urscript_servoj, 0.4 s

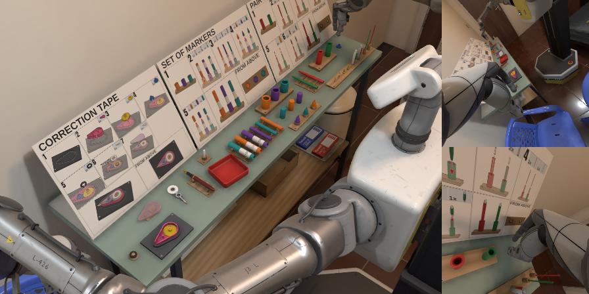R joints 43 99 -53 77 -100 51 -139, 571 -692 103, 0 0 -100, 75 -66 -1, 7, tips 16 34 134, 17 67 135, 6 47 80, -11 43 72. L joints 65 102 -61 77 142 -101 -95, 452 613 209, 0 -1 -100, 7 100 -1, 8, tips 17 -33 122, 18 -68 124, 7 -46 80, -11 -44 71. Torso joints 593. Base. Camera -103 799 1123, 44 -53 -72, -77 -64 0
servoj([0.7432, 1.7294, -0.9181, 1.3441, -1.7422, 0.8987, -2.4215]) # right
rq_move(238) # right
set_thumb([0.016, 0.034, 0.134]) # right
set_index([0.017, 0.067, 0.135]) # right
set_middle([0.006, 0.047, 0.080]) # right
set_ring([-0.011, 0.043, 0.072]) # right
servoj([1.1378, 1.7780, -1.0700, 1.3474, 2.4739, -1.7608, -1.6638]) # left
rq_move(236) # left
set_thumb([0.017, -0.033, 0.122]) # left
set_index([0.018, -0.068, 0.124]) # left
set_middle([0.007, -0.046, 0.080]) # left
set_ring([-0.011, -0.044, 0.071]) # left
set_torso([0.593])
set_base([0.000, 0.000, 0.0000])

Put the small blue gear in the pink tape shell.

servoj([0.6978, 1.6452, -0.9387, 1.1516, -1.7294, 0.8222, -2.4816]) # right
rq_move(235) # right
set_thumb([0.015, 0.033, 0.134]) # right
set_index([0.016, 0.068, 0.135]) # right
servoj([1.1388, 1.7806, -1.0676, 1.3310, 2.4651, -1.7648, -1.6587]) # left
set_middle([0.007, -0.047, 0.080]) # left
set_ring([-0.011, -0.043, 0.071]) # left
set_base([0.000, 0.000, -0.0003])
